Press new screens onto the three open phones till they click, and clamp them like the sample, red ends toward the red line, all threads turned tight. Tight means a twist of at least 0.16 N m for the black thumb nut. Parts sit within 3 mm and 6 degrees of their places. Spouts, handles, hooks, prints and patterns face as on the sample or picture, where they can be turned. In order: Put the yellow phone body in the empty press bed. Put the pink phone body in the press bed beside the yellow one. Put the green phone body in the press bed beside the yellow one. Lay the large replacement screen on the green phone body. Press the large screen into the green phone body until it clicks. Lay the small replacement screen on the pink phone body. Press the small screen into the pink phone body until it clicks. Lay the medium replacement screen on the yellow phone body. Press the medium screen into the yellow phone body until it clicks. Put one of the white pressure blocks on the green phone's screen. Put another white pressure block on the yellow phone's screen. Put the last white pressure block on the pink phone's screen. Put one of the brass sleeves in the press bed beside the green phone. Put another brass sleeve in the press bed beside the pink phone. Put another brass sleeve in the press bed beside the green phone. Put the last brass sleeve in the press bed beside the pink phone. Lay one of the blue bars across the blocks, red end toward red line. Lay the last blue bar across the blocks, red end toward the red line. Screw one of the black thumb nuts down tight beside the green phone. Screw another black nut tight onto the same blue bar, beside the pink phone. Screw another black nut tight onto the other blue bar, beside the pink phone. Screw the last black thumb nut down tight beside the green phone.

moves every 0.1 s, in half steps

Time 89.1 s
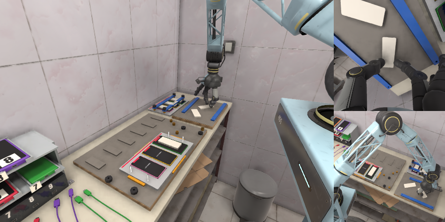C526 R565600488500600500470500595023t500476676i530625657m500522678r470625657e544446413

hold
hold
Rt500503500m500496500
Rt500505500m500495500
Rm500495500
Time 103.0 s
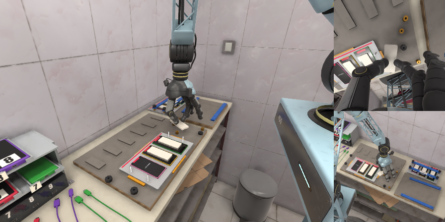C526 R513588409500600500582500558012t500486676i530597676m500522678r470597676e521422349

R436500385497470501500
R437500383500468500500
R437500383500468500500
R436498385499468502500
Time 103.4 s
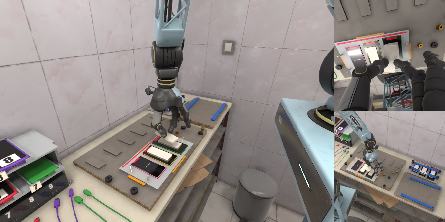C526 R500587385500600501567499575012t500486676i530597676m500522678r470597676e522418333

R437500388497470501500
R440508393498474499500
R448516403500478500500
R465528432499486502500
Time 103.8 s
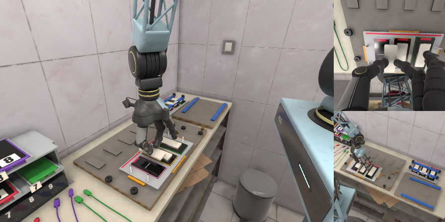C526 R489589366501600501553499585012t500486676i530597676m500522678r470597676e521419320

R481534465
R491526489
hold
hold
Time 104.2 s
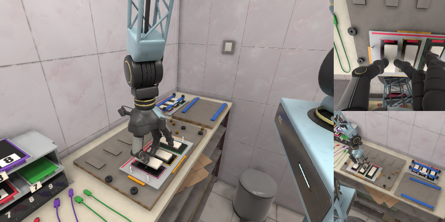C526 R486594361500600500551500586012t500486676i530597676m500522678r470597676e517422319

hold
hold
hold
R501508496
R498514492
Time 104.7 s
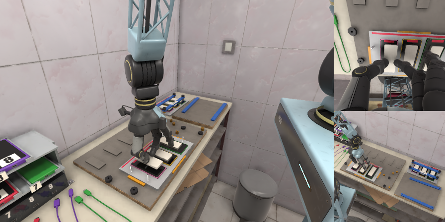C526 R486594361500600500552500586012t500486676i530597676m500522678r470597676e517422320

R498516492500498500500
R498512496
R500510500
R500508500t500508496
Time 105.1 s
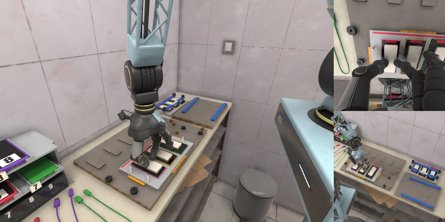C526 R486597360500600500551500586012t500486676i530597676m500522678r470597676e515423321

Rt500504497i500507496m500490496r500507496
Rt500496499i500519488m500496499r500519488
Rt500491500i500521487m500499500r500520487
Rt500490500i500518488m500501500r500516489
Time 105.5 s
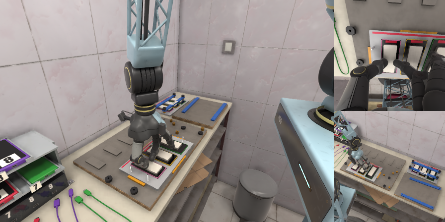C526 R486598360500600500551500586013t500484676i530607670m500520678r470608670e515423321

Ri500513490r500513490
Rt500496500
hold
Ri500502498
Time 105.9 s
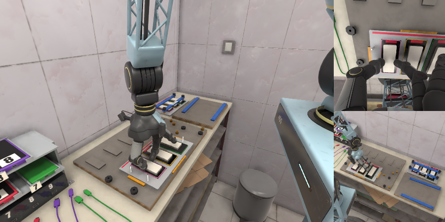C526 R486598360500600500551500586023t500476676i530624658m500522678r470625657e515423321

hold
hold
R499500497
R501502496500498500500
hold
